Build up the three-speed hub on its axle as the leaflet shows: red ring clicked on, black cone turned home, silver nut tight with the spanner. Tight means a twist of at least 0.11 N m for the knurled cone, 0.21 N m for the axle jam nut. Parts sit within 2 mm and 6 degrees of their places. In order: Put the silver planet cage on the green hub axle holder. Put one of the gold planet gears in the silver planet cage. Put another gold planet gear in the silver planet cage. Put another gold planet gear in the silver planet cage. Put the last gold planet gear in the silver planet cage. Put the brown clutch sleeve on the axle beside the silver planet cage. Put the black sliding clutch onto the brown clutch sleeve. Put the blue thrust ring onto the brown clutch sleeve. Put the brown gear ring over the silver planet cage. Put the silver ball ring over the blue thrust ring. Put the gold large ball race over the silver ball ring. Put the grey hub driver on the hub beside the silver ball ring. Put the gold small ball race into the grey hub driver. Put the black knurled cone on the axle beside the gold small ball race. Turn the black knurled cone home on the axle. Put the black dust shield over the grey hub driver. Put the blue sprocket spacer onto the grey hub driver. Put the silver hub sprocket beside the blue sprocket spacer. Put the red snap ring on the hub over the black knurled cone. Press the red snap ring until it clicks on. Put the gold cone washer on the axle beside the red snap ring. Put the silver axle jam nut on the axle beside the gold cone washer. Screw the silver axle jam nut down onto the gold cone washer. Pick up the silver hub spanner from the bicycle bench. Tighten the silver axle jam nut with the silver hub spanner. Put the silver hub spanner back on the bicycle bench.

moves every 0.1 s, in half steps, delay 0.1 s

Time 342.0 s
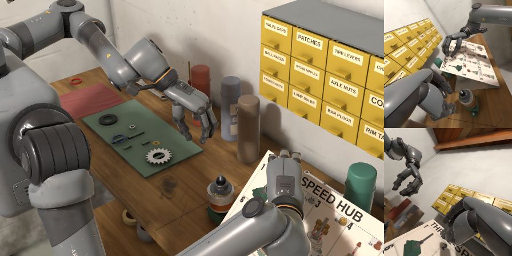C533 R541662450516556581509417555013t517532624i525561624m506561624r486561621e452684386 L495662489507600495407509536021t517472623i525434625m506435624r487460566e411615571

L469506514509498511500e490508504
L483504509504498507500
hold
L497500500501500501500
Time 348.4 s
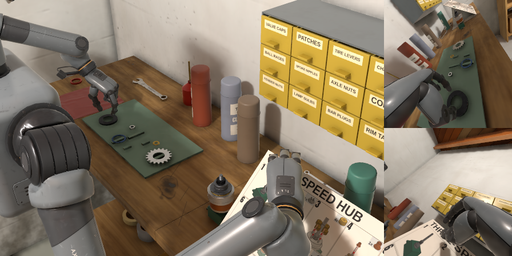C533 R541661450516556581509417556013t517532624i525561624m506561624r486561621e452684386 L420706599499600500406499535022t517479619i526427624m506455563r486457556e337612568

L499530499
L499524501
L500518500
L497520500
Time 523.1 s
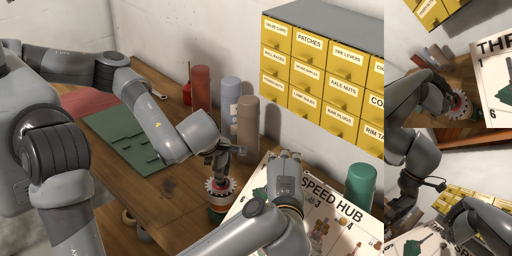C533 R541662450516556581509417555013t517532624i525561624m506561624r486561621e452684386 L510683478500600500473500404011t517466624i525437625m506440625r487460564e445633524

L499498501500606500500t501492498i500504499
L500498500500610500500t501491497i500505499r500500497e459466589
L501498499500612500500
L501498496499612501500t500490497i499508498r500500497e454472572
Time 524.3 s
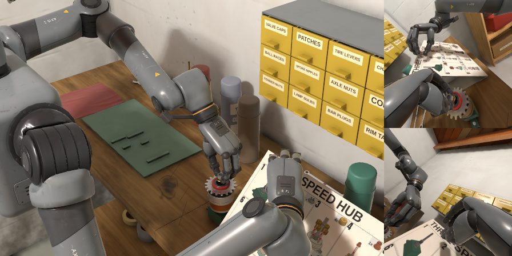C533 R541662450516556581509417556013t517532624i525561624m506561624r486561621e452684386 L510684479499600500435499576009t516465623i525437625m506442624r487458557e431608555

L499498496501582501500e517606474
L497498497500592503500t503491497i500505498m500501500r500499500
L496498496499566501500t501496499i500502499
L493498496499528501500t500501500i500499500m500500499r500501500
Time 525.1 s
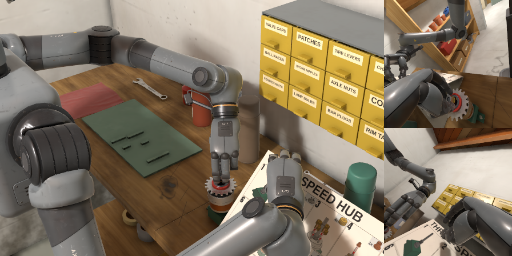C533 R541662450516556581509417556013t517532624i525561624m506561624r486561621e452684386 L510683479500600499501501600014t515469624i525436625m506440624r487458557e437626546

Li500498500m500496500
Lt500502500
Lr500500502
Lt500501500i500501500r500501505
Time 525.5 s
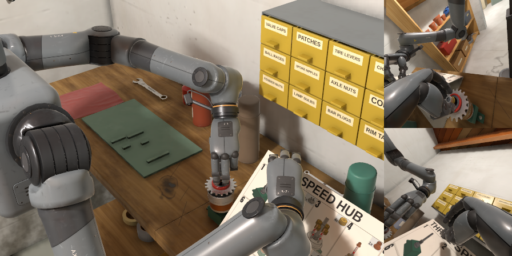C533 R541662450516556581509417555013t517532624i525561624m506561624r486561621e452684386 L510683478500600499501501600020t516471624i525433625m506436624r487458557e437626546

Lt501501500m500499501r500502506
Lr500502506
Lt501500500r500501505
hold
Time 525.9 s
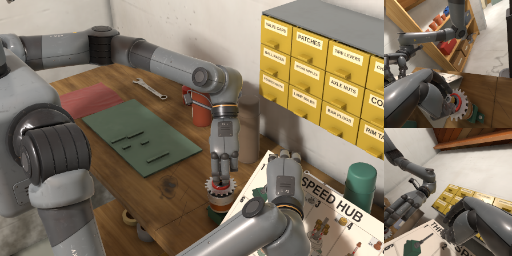C533 R541662450516556581509417556013t517532624i525561624m506561624r486561621e452684386 L510683479500600500501500600021t516472623i525434625m506435624r487460563e437626546

L500500500500498500500
L500500500500468500500r500500501
L499500501501428499500
L497500503501412499500
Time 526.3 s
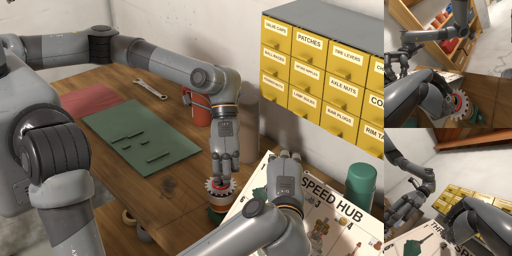C533 R541662450516556581509417555013t517532624i525561624m506561624r486561621e452684386 L510683478499600500491500600021t517472623i525434625m506435625r487460566e436625548

L496498499499414499500e472470537
L496500496497418500500e476512524
L499500496497418500500e480542514
L500500497499414499500
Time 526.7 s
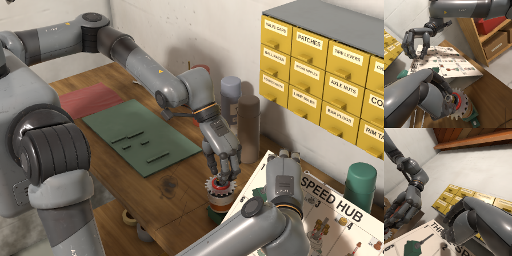C533 R540661450516556581509417556013t517532624i525561624m506561624r486561621e452685386 L509683479499600501433499574021t517472623i525434625m506435625r487460566e429622557

L500500497500410497500
L500500497500400497500
L500500497501392499500
L503498497501390499500
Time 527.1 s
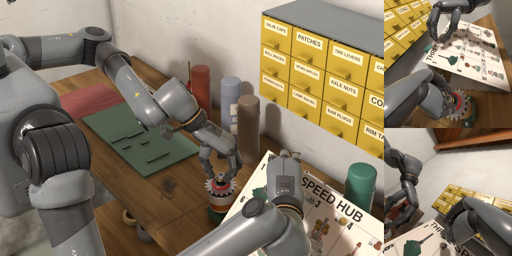C533 R541661450516556581509417556013t517532624i525561624m506561624r486561621e452685386 L510683478499600499401499513021t517472623i525434625m506435625r487460566e429631555

L504500499501390499500e546524422
L501500499501390501500e554492415
L499500499501390501500e558454414
L500500500503390500500e555436408
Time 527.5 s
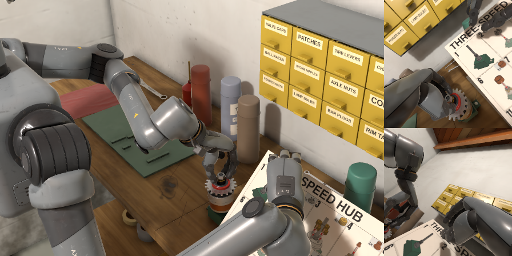C533 R541662450516556581509417556013t517532624i525561624m506561624r486561621e452684386 L510683478500600498423499436021t517472623i525434625m506435625r487460566e439635539

L500496500503406500500e539440421
L499496499501450501500
L499498501501486501500
hold
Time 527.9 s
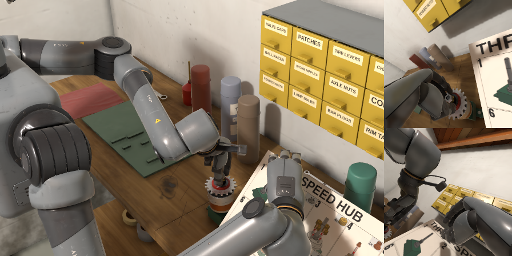C533 R541662450516556581509417555013t517532624i525561624m506561624r486561621e452684386 L510683477501600499476500403021t517472623i525434625m506435625r487460566e447625524

Lt500496500i499506500m500505500
Lt500495500
Li499507500m500505500
Lt500496500i500502499m500506500
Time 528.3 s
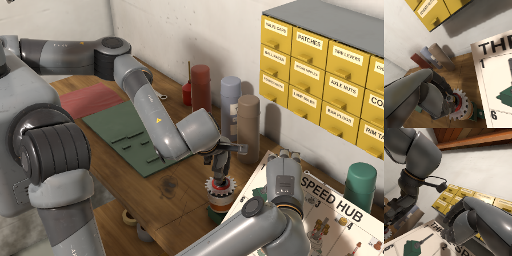C533 R541662450516556581509417556013t517532624i525561624m506561624r486561621e452684386 L510683478500600500477500403015t517469624i525437625m506438625r487460566e447625524

Lt500496500i500501499m500501500
Lt500498499i500505498m500501499
Lt501494498i499508498m500502498r500499498
Li499509498m500504498r500500497
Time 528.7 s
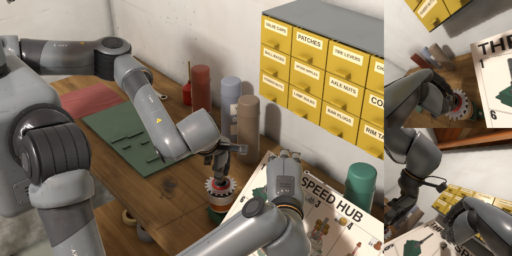C533 R541662450516556581509417556013t517532624i525561624m506561624r486561621e452684386 L510683478500600500477500403012t517467624i525437625m506440625r487460566e447625524

L500500497500516500500t501493498e499472513
L499498499500560500500t501493498r500500497e493450544
L499498499500596500500t501492498i499508498m500504498r500500497e480446574
Re503506497 L499498499500608500500t501491498m500505498e465470586
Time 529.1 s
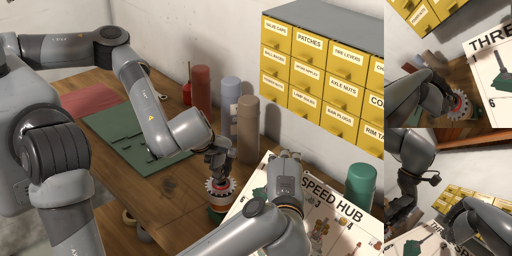C533 R541662450516556581509417555013t517532624i525561624m506561624r486561621e452684386 L510683478500600500449500414010t517466623i525439625m506440625r487460563e446620528

L499498499500610500500t500491497r500500497
L499500499500610500500i499509497
L496500499500610500500r500499497e449484574
L496498499499610501500
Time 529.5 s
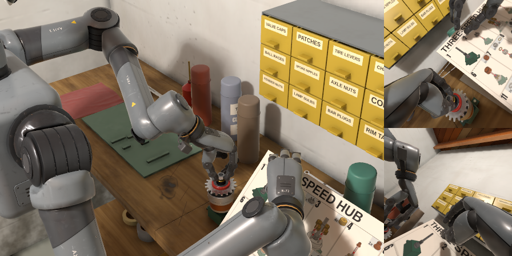C533 R541662450516556581509417556013t517532624i525561624m506561624r486561621e452685386 L510683479500600500402500480010t517467623i525440625m506441624r487460559e438614546

L496500499499604501500e469468534
L497500497500588500500r500499499
L496498499500572500500
L496498499499566501500
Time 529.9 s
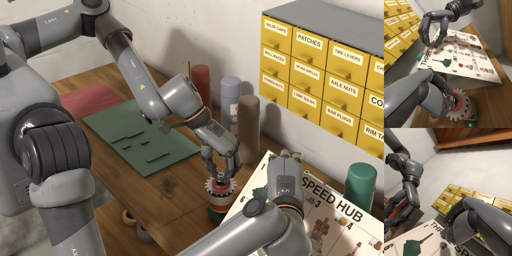C533 R541662450516556581509417556013t517532624i525561624m506561624r486561621e452684386 L510683479500600501413500550010t517466623i525439625m506441624r487459557e431608555

L499498499499562501500r500499499
L497498497500560500500e510520493
L496498496501560501500e504570504
Re501502499 L496498496501568501500e510604496
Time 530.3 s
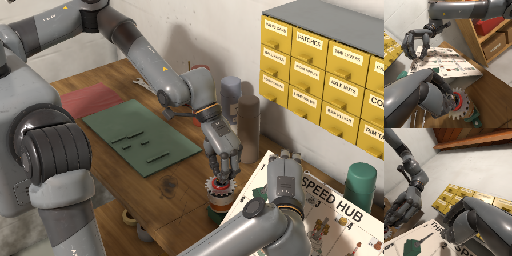C533 R541662450516556581509417556013t517532624i525561624m506561624r486561621e452684386 L511684479500600500445500584009t519466623i525438626m506443624r486457556e432604553

L496498496501584501500t497491497m500501499
L496498499500582503500t499494499i500506499m500501500
L494498497499550501500t502499500i500501500
Lt503500500i500498500m500501500
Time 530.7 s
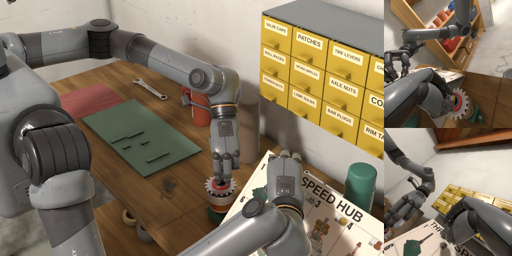C533 R541662450516556581509417556013t517532624i525561624m506561624r486561621e452684385 L510683479500600500498500600010t516468623i525439625m506443624r486457556e437622548

Lt503500500i500496500m500499500
L496498501501500501500t502501500i500496500m500498500
L497500500t501502499i500496500m500497499
Lt501503499i500496500m500497499
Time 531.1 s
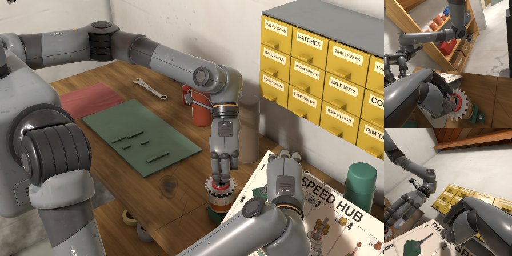C533 R541662450516556581509417556013t517532624i525561624m506561624r486561621e452684385 L510683479499600499501501600015t519469624i525436626m506441625r486457556e437623546

Lm500497499
hold
Lt499500501m500497501r500501502
Lt498500501i500501500m500497501r500502506
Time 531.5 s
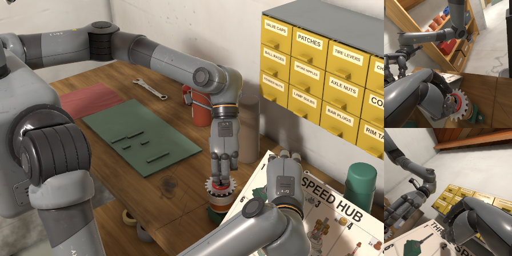C533 R541662450516556581509417556013t517532624i525561624m506561624r486561621e452684386 L510683479499600500501500600020t519472623i525432626m506438624r486457556e437623546

Lr500501505
Li500501499r500501506
Lt499500500i500501499r500501505
hold
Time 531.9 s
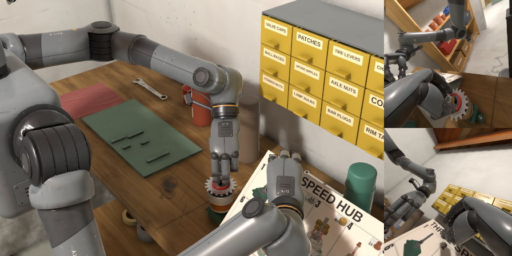C533 R541662450516556581509417555013t517532624i525561624m506561624r486561621e452684386 L510683479499600500501500600021t518472624i525434625m506435624r487459563e437623546

L500500500500488500500
L500500500501454499500r500500501
L499500501501424499500e466456548
L497498500499420499500
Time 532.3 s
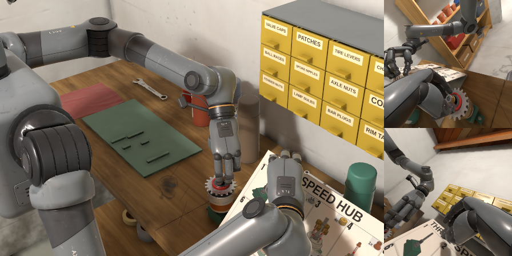C533 R541662450516556581509417555013t517532624i525561624m506561624r486561621e452684386 L510684479499600501477499597021t517472624i525434625m506435625r487460566e435621549

L496498499499430499500e482440521
L497500497499436499500e490436507
L499500496499438499500
L497500497497436500500
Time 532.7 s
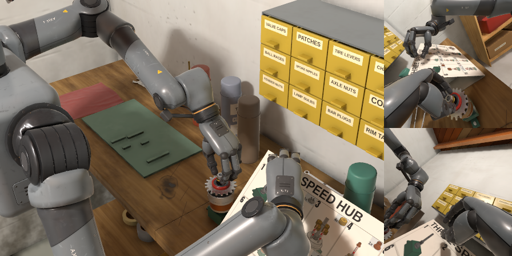C533 R541662450516556581509417556013t517532624i525561624m506561624r486561621e452684386 L510683479500600501431499572021t517472624i525434625m506435625r487460566e431608554

L497500497497432500500
L500500500499428499500e506528497
L501500499499412499500
L501500496499396499500
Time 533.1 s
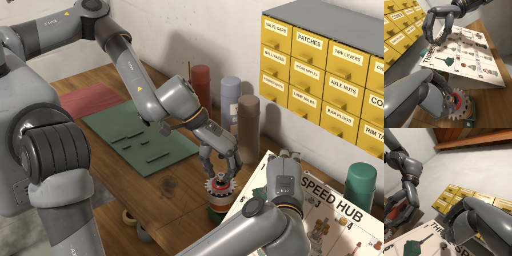C533 R540661450516556581509417556013t517532624i525561624m506561624r486561621e452684386 L510683479499600500404499527021t517472624i525434625m506435625r487460566e431610555

L503500494500390500500e547524442
L503500497500390500500
L501498499501390499500
L500500500501390501500e546528408
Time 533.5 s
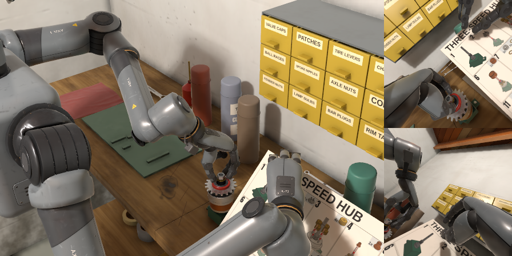C533 R541662450516556581509417556013t517532624i525561624m506561624r486561621e452684386 L510683478501600498415500448021t517472624i525434625m506435625r487460566e439616544

L500502500501390501500e544494399
Re501504504 L499502499501400501500e537464404
L497500497501440501500
L499498499501480501500e506486477
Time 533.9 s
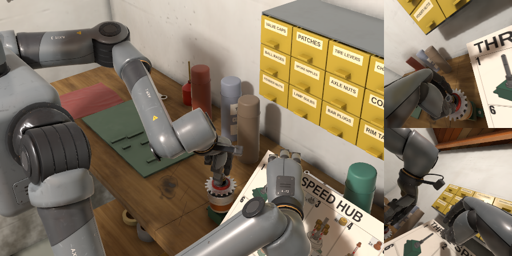C533 R541662450516556581509417555013t517532624i525561624m506561624r486561621e451684386 L510683478501600500473500404021t517472624i525434625m506435625r487460566e447616525

hold
Lt500497500i500503500m500503500
Lt500495500i500505500m500505500
Lm500505500
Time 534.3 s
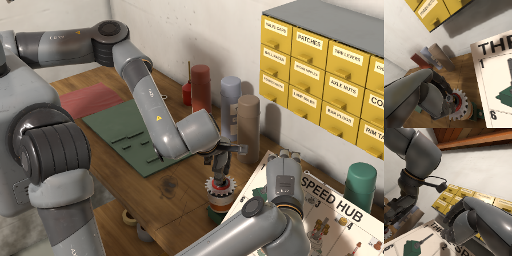C533 R540661450516556581509417556013t517532624i525561624m506561624r486561621e452684386 L510683478501600500477500403019t517471624i525435625m506436625r487460566e448614522

Lt500495500i500505500m500505500
Lt500496500i500499500m500501500
Lt500499499i500502499m500501499
L499500499t500495498i500503498m500503498r500500499
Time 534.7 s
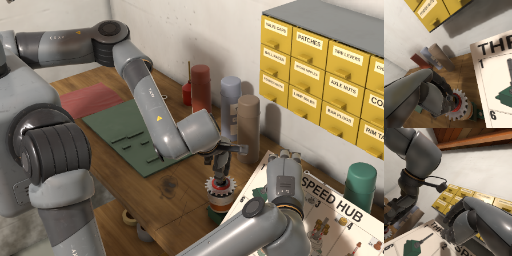C533 R541662450516556581509417556013t517532624i525561624m506561624r486561621e452684386 L510683478501600500477500403013t517467624i525437625m506439625r487460566e448614522

Lt501492497i499506498m500505498r500500497
L499500499500510500500
L499498499500550500500t501494499i500504500m500504499r500500497
L499498501500590500500r500500497
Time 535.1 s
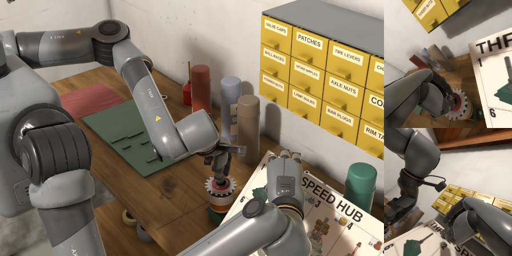C533 R541662450516556581509417555013t517532624i525561624m506561624r486561621e452684386 L510683478500600500469500405010t517466623i525438624m506439625r487460564e448614523

L499498501500608500500i500504499e466466585
L497500500500610500500t500493498m500505498r500500497
L499500499500610500500t500491497i500505498r500500497e454474581
L499500499499608501500
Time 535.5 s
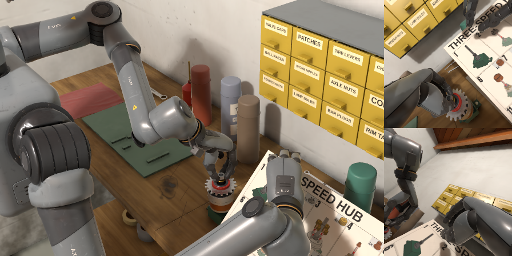C533 R541662450516556581509417556013t517532624i525561624m506561624r486561621e452684386 L510683478500600500410500456010t517466623i525439625m506440625r487460560e442608539

L497498500499608501500r500499498e455482560
L497498497500606500500
L500498494500584500500r500499499e483464511
L499498490500564500500
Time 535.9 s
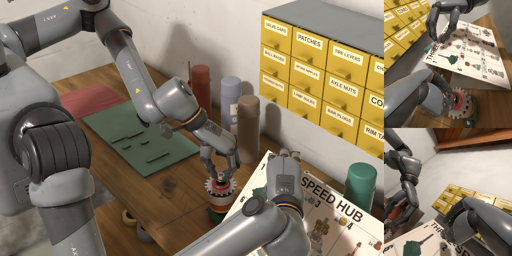C533 R541662451516556581509417556013t517532624i525561624m506561624r486561621e452684386 L510683479500600500406500533010t518465623i525436625m506441624r487459558e433603552

L499498493500554500500i499508498r500499499e504440473
L499498496499552501500e510438462
L499498496500548500500e507480482
L497498494500546500500e501540516
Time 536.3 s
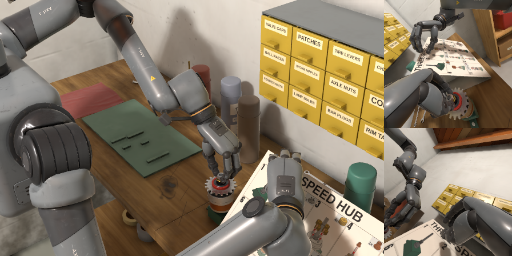C533 R541662450516556581509417556013t517532624i525561624m506561624r486561621e452684386 L510683479500600500427500568010t516466623i525438625m506441624r487458557e433592548

L499498496500546500500i500505499r500499499e501582530
L497498497500544500500e499590527
L497498497501550501500e501594513
L499500496503570503500e517610486
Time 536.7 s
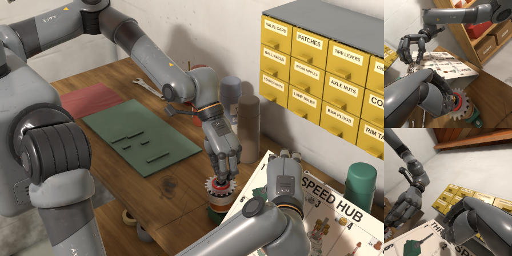C533 R541662450516556581509417556013t517532624i525561624m506561624r486561621e452684386 L510683479501600500455500589011t516467623i525439625m506441624r486457556e433605552

Re501500499 L499500499500586503500t502492498i500504499m500502499
L496498499497562503500t501497499i500501499m500501499e524548462
Lt500501500i500499500m500499500
L494500497501504501500
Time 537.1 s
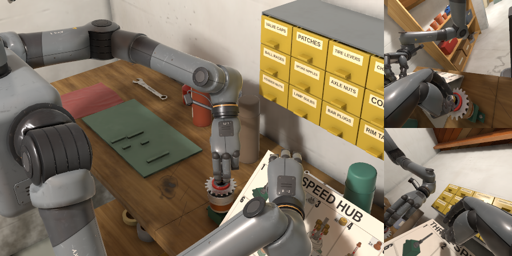C533 R541662450516556581509417556013t517532624i525561624m506561624r486561621e452684386 L510683479500600499500501600012t516468624i525439625m506441624r486457556e437622547

Lt500501499i500497500m500497500
Lt500501500i500497500m500497500
Lt500503500i500496500m500496500
hold
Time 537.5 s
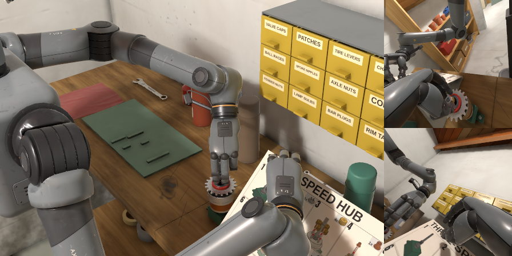C533 R540662450516556581509417556013t517532624i525561624m506561624r486561621e452684386 L510683478499600500501500600017t516470623i525436625m506438624r486457556e437623546

Lm500499500
Lm500499500r500501503
Lt501500500r500502506
Li500501500m500499500r500502507
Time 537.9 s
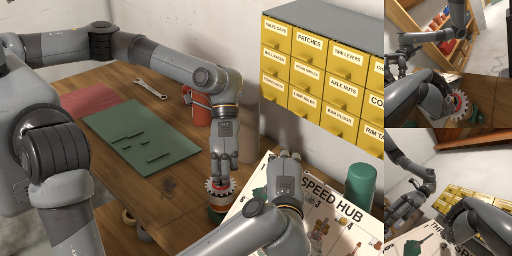C533 R541662450516556581509417556013t517532624i525561624m506561624r486561621e452684386 L510683478499600500501500600021t516472623i525434625m506435624r487458557e437623546

Lr500502506
L500500500500496500500r500501505
L501500501500462500500
L500500500501424499500e469440548
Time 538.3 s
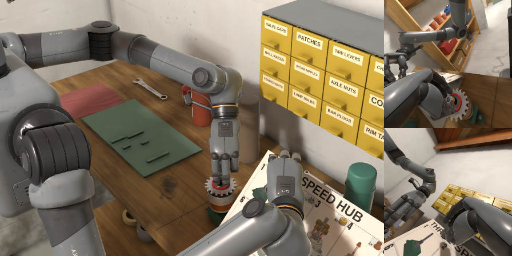C533 R541662450516556581509417555013t517532624i525561624m506561624r486561621e452684386 L510683478499600500496500600021t517472623i525434625m506435624r487460565e437622546

L496496499500422497500e475402534
L496496499499440499500r500500501e487398507
L499500499497454500500e497408486
L501500499499456499500
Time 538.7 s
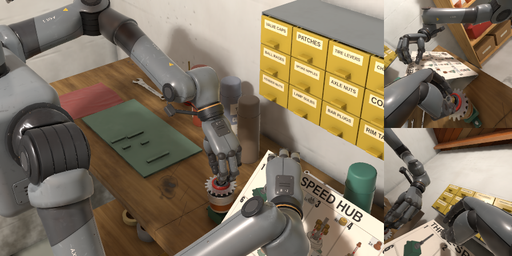C533 R540661450516556581509417556013t517532624i525561624m506561624r486561621e452684386 L510683478499600500447499585021t517472623i525435625m506435624r487460566e433606552

L501500499499456499500e501418465
L497500500499456501500
L494500500499456501500
L496500499499456499500e494528523
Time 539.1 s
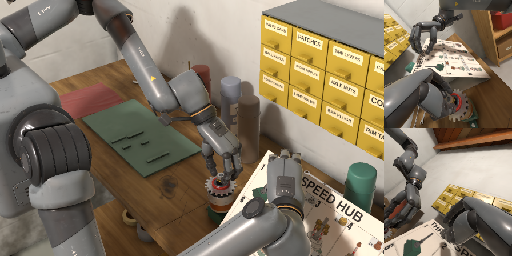C533 R541662450516556581509417555013t517532624i525561624m506561624r486561621e452684386 L510683478499600501422499563021t517472623i525435625m506435624r487460567e433590546

L500500500499454499500
L503500500499452499500
L501500499500432500500e510536501
L500500497500408500500e527524473
